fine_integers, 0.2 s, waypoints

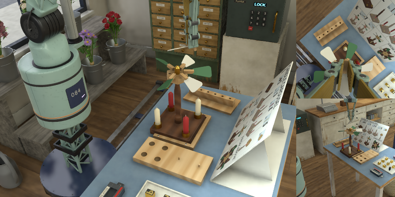R 739 12 1217, 2 3 -100, 67 -74 -1, 11. Camera 1117 -873 1666, -44 68 -58, 86 50 -7
73940,1248,121677,-29084,-11270,-546,1053

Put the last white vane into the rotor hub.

69897,-2659,119977,-29874,-9382,-449,0
